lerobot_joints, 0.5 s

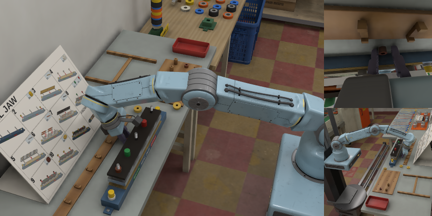R joints -17 70 -15 45 -24 111 -45, 675 123 16, -39 -10 -91, 26 -97 0, 27. Torso joints 505. Base. Camera 238 988 1003, 25 -71 -66, -94 -33 0
{"j1.pos": -16.9, "j2.pos": 69.7, "j3.pos": -15.3, "j4.pos": 44.6, "j5.pos": -24.1, "j6.pos": 110.7, "j7.pos": -44.8, "grip.pos": 37, "t1.pos": 505.1, "forward.pos": 0.0, "left.pos": 0.0, "turn_left.pos": 0.0}

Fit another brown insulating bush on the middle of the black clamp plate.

{"j1.pos": -16.9, "j2.pos": 69.6, "j3.pos": -15.3, "j4.pos": 44.6, "j5.pos": -24.1, "j6.pos": 110.7, "j7.pos": -44.8, "grip.pos": 12, "t1.pos": 505.1, "forward.pos": 0.0, "left.pos": -0.3, "turn_left.pos": 0.0}
